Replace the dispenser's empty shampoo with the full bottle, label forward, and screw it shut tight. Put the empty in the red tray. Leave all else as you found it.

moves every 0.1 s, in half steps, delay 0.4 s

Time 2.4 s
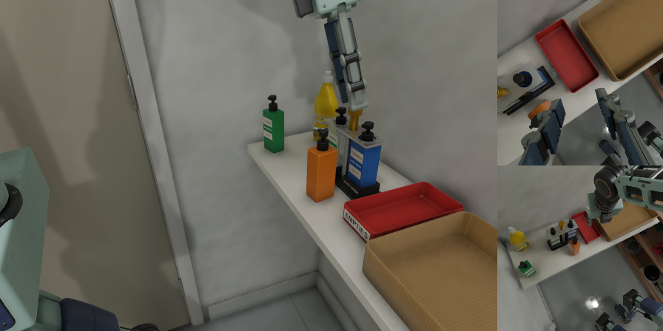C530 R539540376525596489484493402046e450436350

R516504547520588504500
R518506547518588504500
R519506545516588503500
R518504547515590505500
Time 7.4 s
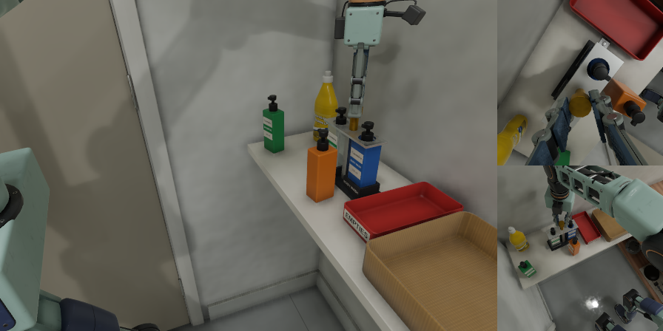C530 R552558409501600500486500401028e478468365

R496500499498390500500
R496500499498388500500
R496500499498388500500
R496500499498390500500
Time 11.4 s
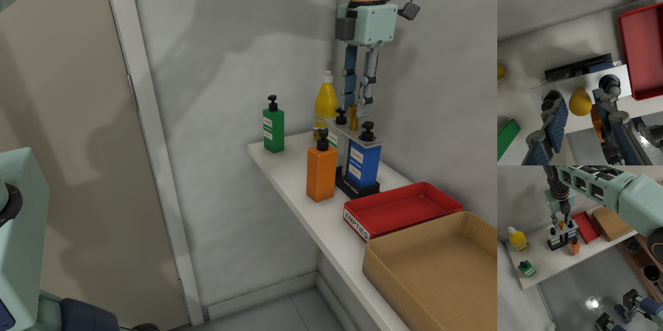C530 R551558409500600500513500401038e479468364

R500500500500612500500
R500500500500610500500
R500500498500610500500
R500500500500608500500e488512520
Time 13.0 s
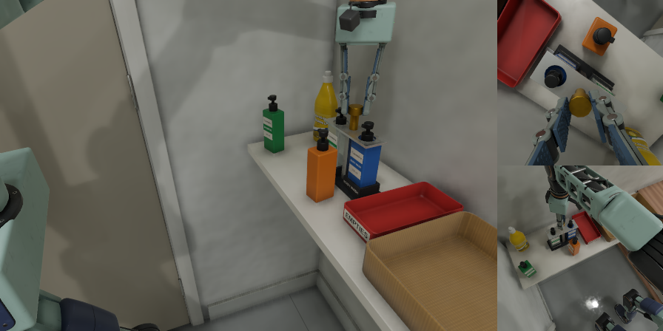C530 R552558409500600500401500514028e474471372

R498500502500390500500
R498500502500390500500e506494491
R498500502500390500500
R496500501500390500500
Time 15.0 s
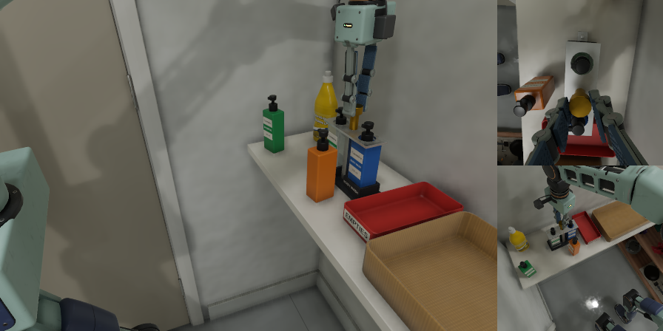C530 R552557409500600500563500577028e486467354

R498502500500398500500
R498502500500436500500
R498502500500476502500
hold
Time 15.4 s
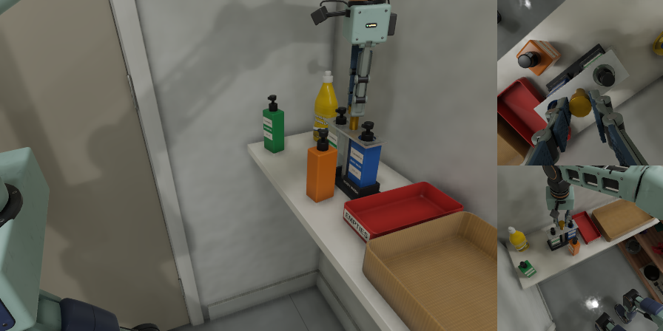C530 R552557409500600500486500599028e488468351

hold
R498502500500500500510
R498502500500506500500
R500500500500544502500
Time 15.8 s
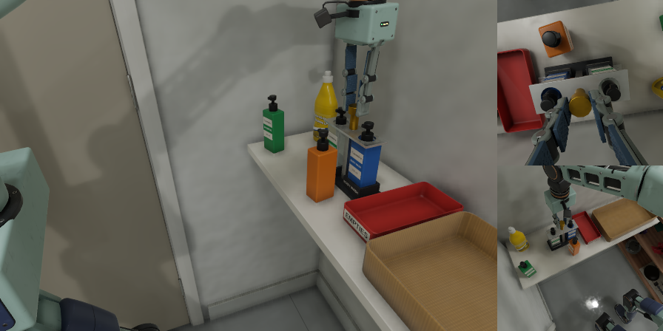C530 R552557409500600500457500590028e489468350

R500498500500586502500
R500500500500606500500
R500500500500610500500
R500500500500612500500
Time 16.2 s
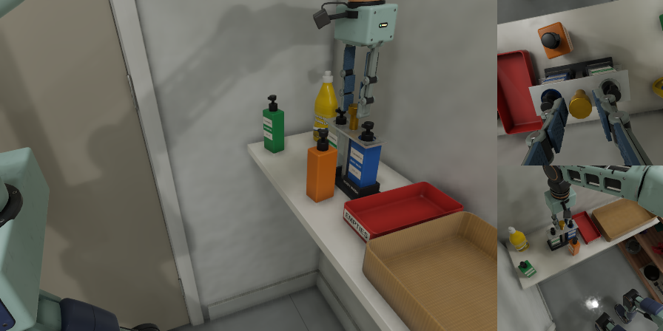C530 R551558409500600500470500595038e488468351

R502500500498610500500
R500500500500610500500
R500500500500610500500
R500500498500612500500
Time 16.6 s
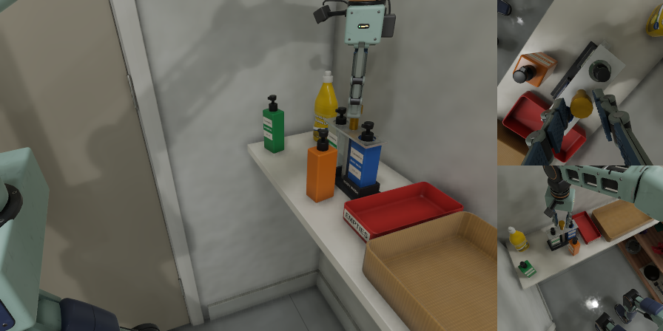C530 R551558409500600501540500592038e487467353

R500500502500610500500
R500500500500610500500
R500500500500610500500
R500500500500610500500
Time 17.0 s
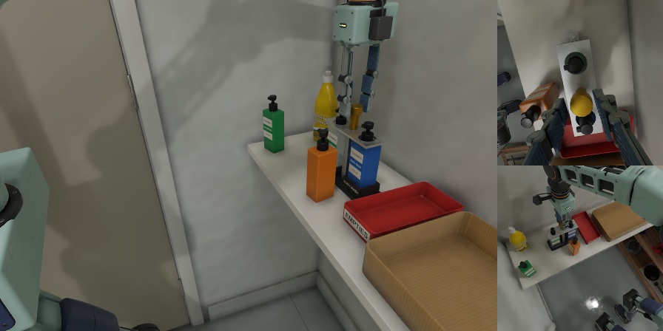C530 R551558409500600500598500522038e483466357

R500500502500612500500
R500500500500610500500
R500500500500610500500
R500500500500610500500
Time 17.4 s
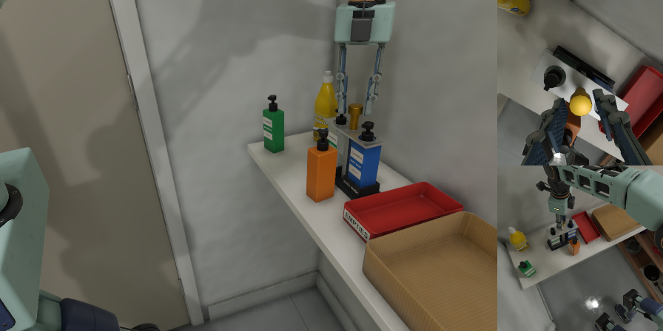C530 R551558409500600500582500443038e481466361

R502500500500610500500
R500500500500610500500e487508522
R500500500500610500500
R500500502500610500500
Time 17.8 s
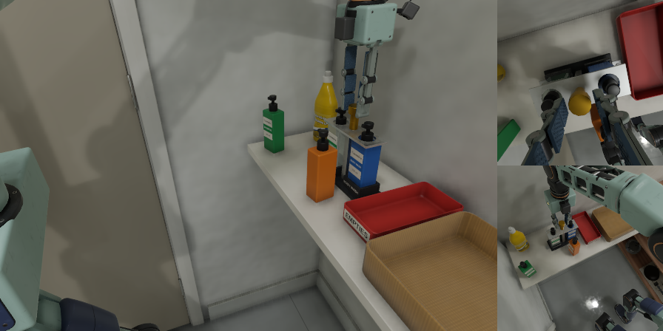C530 R551558409500600500513500401038e478467364

R500500500500610500500
R500500498500610500500
R500500500500612500500
R500500500500610500500
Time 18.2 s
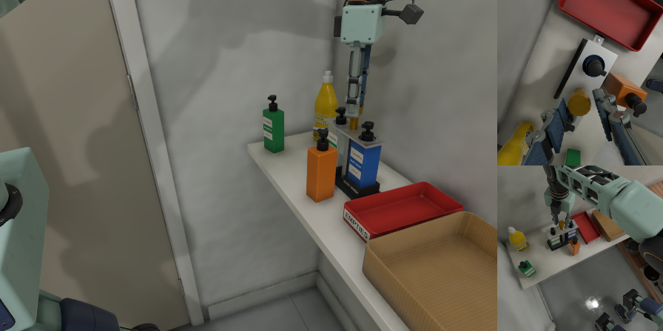C530 R551558409500600500436500424038e476469368

R500500500500612500500
R500500500500610500500
R500500500500604498462
R500500500500566498500
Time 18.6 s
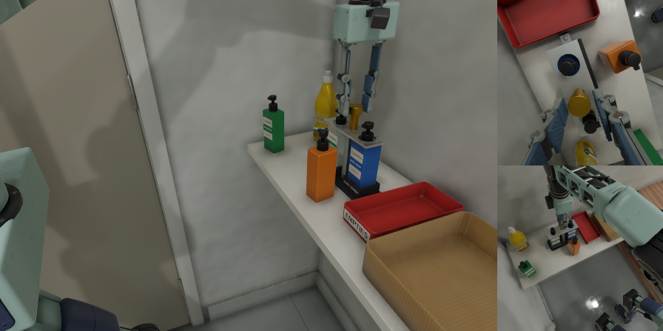C530 R551557409500600500400500496038e474471371

R500500500500518500500
R500500500500458502500
R500500500500412500500e504496493
R500500500500394500500
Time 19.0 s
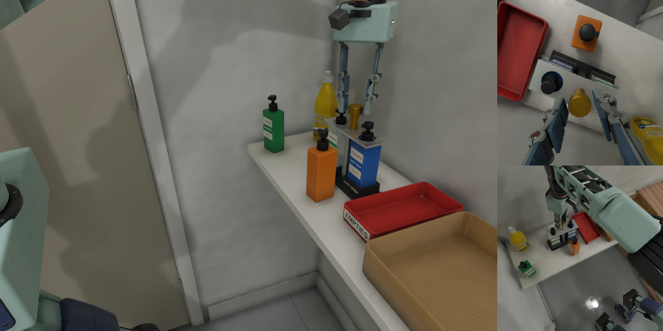C530 R552558409501600500421500562029e472472374

R500500500500390500500
R498500502500390500500
R498500502500390500500
R498500502500388500500
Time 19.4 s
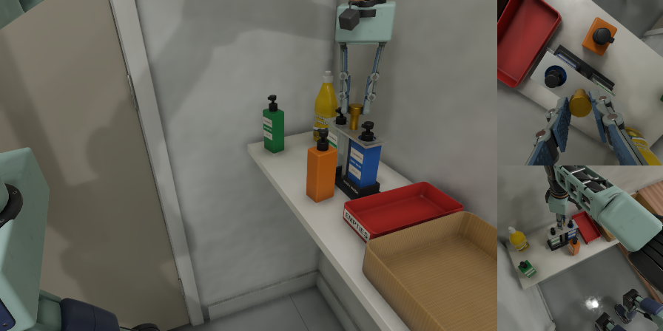C530 R552558409500600500401500514028e473471372

R498500502500388500500
R498500502500390502500
R498500502500390502500
R496500501500390502500
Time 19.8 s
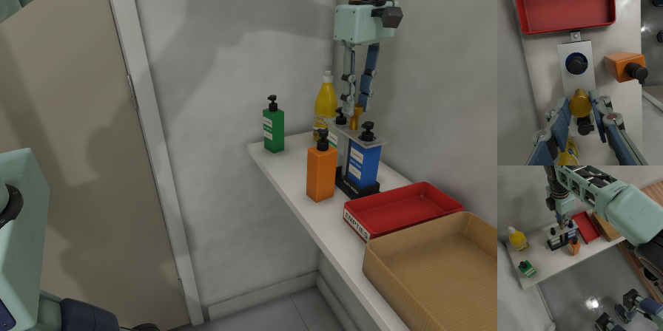C530 R552557409501600500423500436028e476469369

R496500499500390502500
R496500499500388502500
R496500499498388502500
R496500499498390500500e508498492
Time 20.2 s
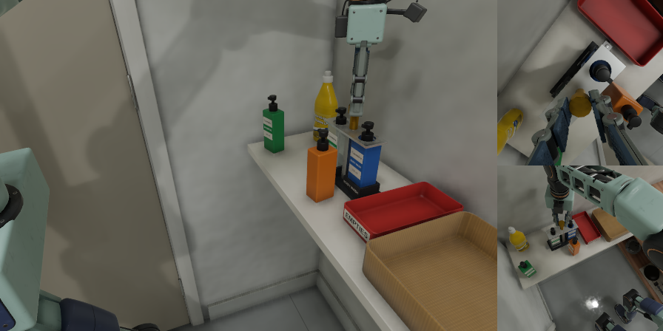C530 R552557409501600500495500400028e478468365

R496500499498390500500
R496500499498390500500
R496500499498388500500
R497502497498390500500
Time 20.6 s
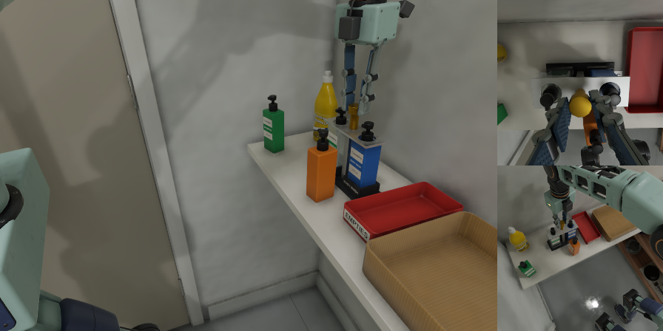C530 R552557409500600501571500429028e480467361

R497500497498390500500
R497500497500388500500
R497500497500388500500
R497498497500390500500
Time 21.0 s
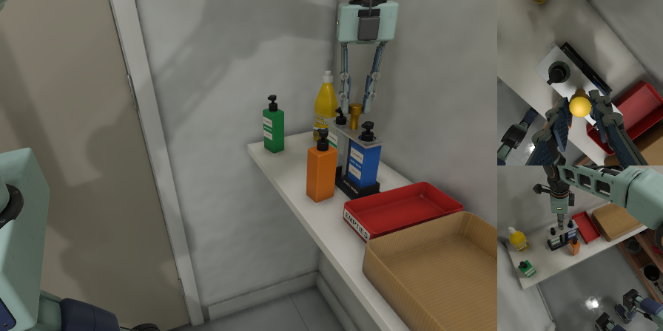C530 R552557409500600500600500504028e483467358

R498498498500390500500
R498496498500390500500
R498496498500388500500
R498496498500390500500
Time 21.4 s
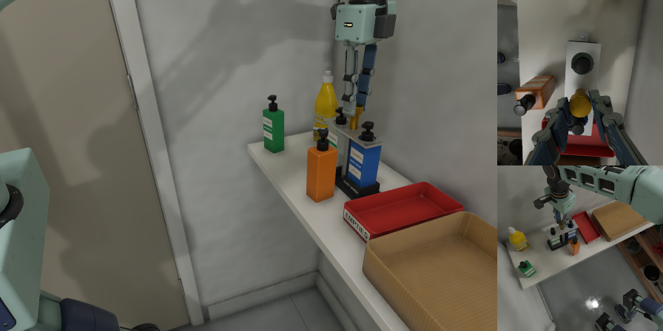C530 R552557409500600500563500577028e486467354

R498494498500398500500
R498494500500436500500
hold
R498494500500496500500
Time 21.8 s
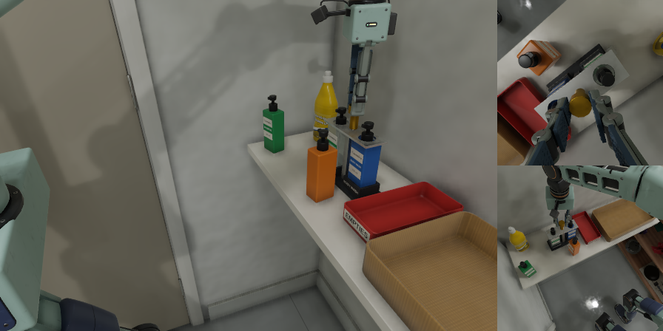C530 R552557409500600500485500599028e488468351

hold
hold
R498498500500500500510
R498500500500506500500
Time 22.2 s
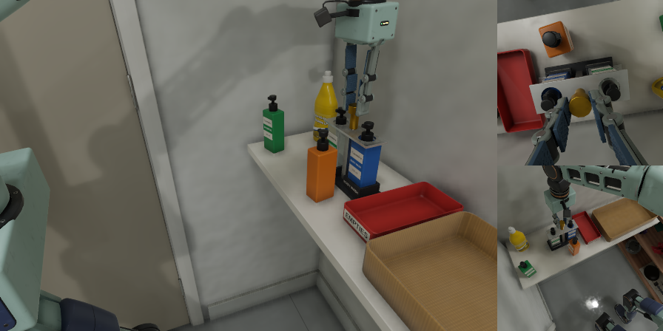C530 R552557409500600500458500591028e489468350

R500502500500546500500
R502502498500588500500
R500500500500606500500e485494521
R498500500500610500500
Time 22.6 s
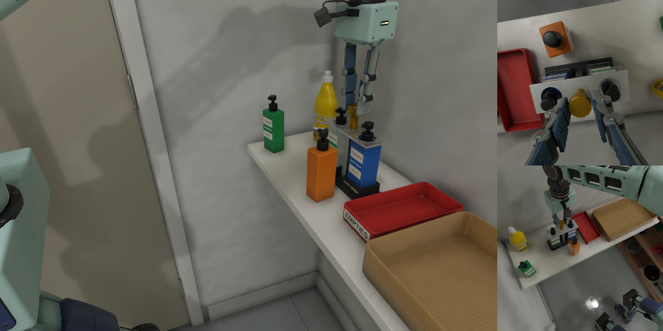C530 R551557409500600500458500591038e489468350

R500500502500612500500
R500502500500610500500
R500500500500612500500
R500500500500612500500
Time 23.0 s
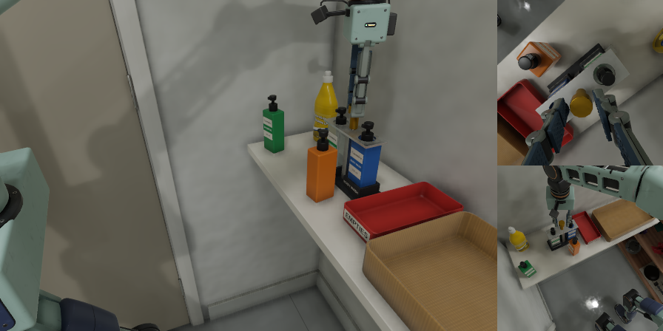C530 R551557409500600500531500595038e486467353

R500500500500610500500
R500500500500610500500
R500498500500610500500
R500500500500610500500
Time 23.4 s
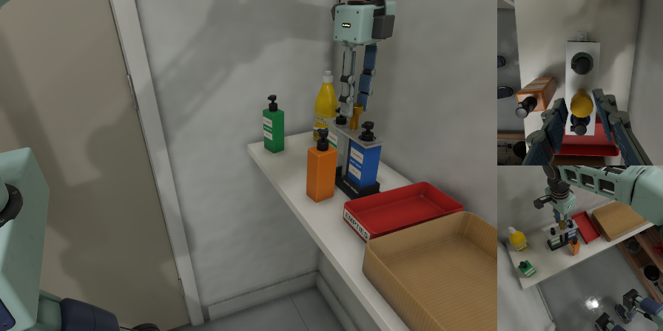C530 R551557409500600500591500541038e484466357

R500500500500612500500
R500500500500610500500
R500500502500608500500
R500500500500612500500
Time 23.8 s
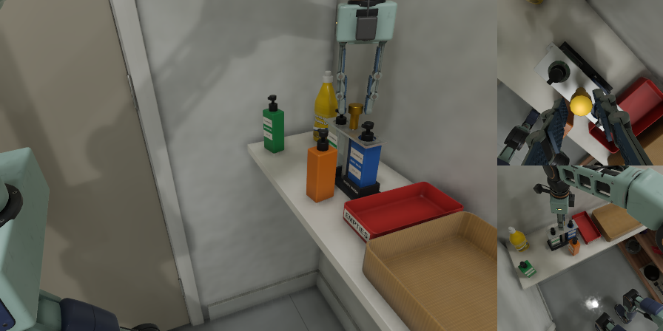C530 R551557409500600500592500460038e481466360

R500500500500610500500
R500500498500604500462
R500500500500566500500
R500500500500518500500
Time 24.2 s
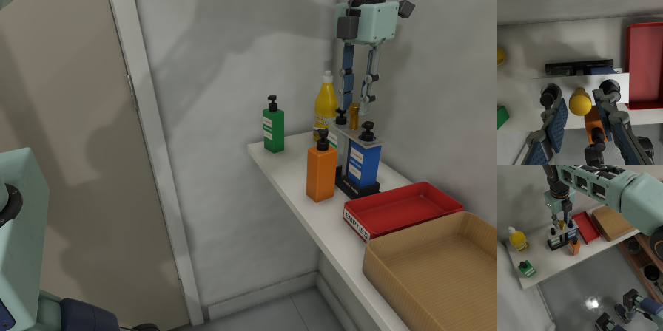C530 R551557409500600500532500405038e479467363

R500500500500458500500e500498500
R500500500500412500500
R500500500500392500500
R500500500500388500500
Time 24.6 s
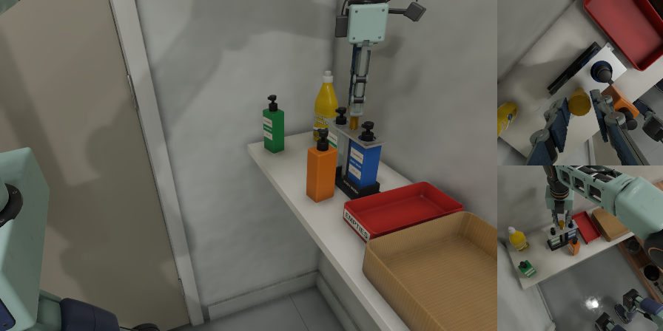C530 R551557409500600500484500401029e478468365

R500500500500390500500
R500500500500390500500
R500500500500388500500
R498500500500388500500
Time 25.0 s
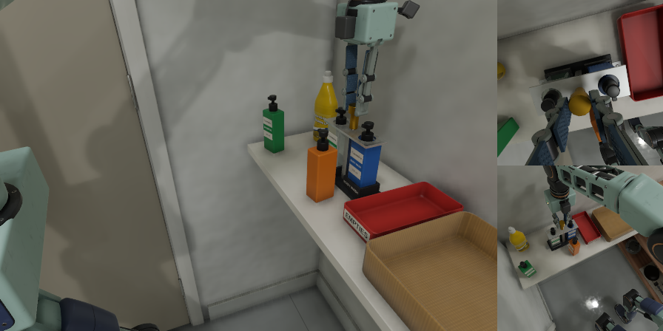C530 R551557409500600500554500416028e479467363

R498500500500388500500
R498500502500388502500
R498500502500390502500
R498498502500388502500
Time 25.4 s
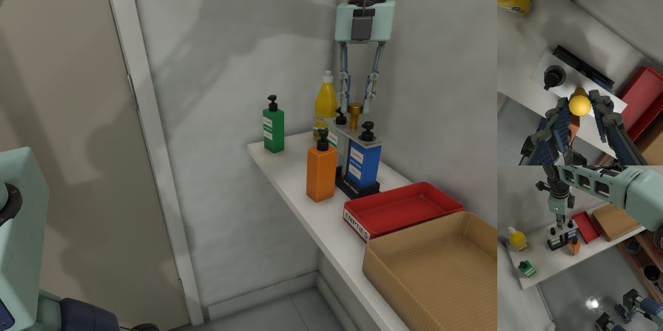C530 R551557409501600500599499483028e482466359

R498498500500388502500
R498498500500388502500
R496496499502390502500
R496496499502390502500
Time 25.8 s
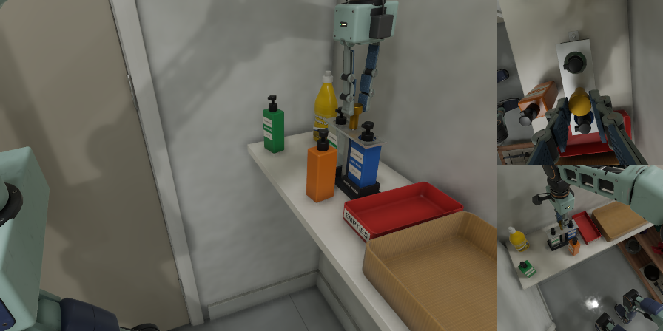C530 R552557409501600500578500562028e485466355

R496496499500390502500
R496496499500396502500
R498498500500438502500
R498498500500478502500
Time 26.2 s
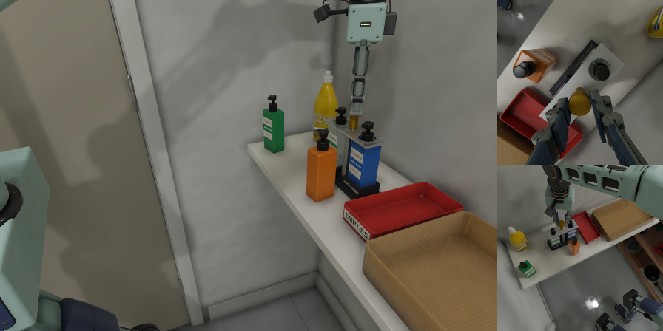C530 R552557409501600501506499600028e488467351

hold
hold
R496492499
R496482499500502500500
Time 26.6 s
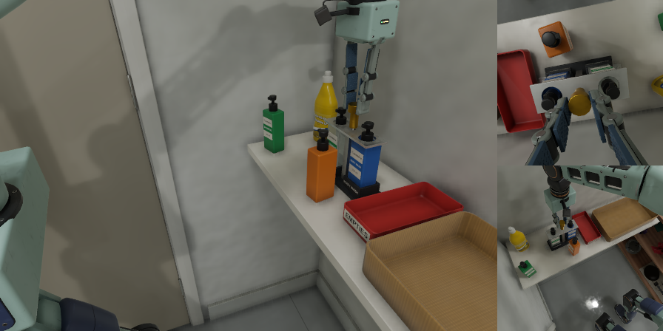C530 R552556409500600500458500591028e489468350

R494470499500504500500
R489466502500506500500e487484505
R478478506500516500500
R461492510500526500500
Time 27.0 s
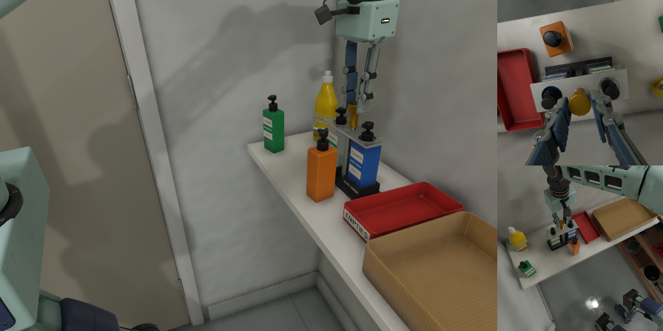C530 R552555409500600500458500591028e489467349

R450502512500532500500
R448506513500536502500
R453512518500538502500
R460516522500536500500
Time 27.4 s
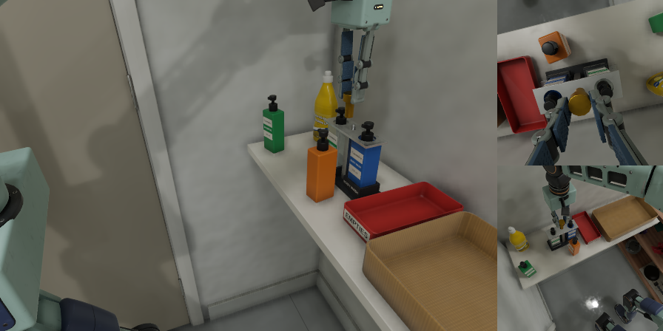C530 R546551410500600500468500595028e485462350

R468520526500536500500
R473524529500538500500
R480528535500536500500
R486530538500536500500
